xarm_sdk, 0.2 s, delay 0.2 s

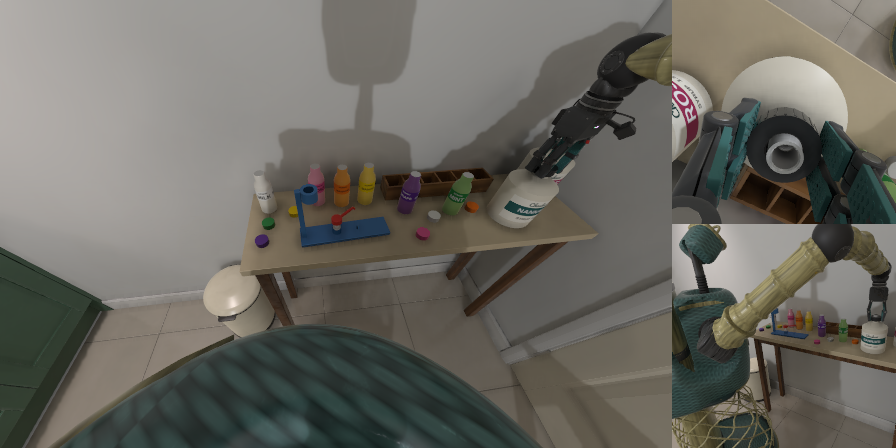R 844 -203 190, 1 0 -100, -76 65 0, 49. Base. Camera 119 38 536, 58 32 -75, 49 -87 0
arm.set_servo_cartesian([843.9, -202.6, 189.7, -179.8, 0.4, -130.7])
arm.set_gripper_position(375)
base.move(0.0, 0.0, 0.0)

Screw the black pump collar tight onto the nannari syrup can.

arm.set_servo_cartesian([844.0, -203.1, 189.4, -179.9, 0.4, -130.2])
arm.set_gripper_position(475)
base.move(-0.1, 0.0, 0.0)
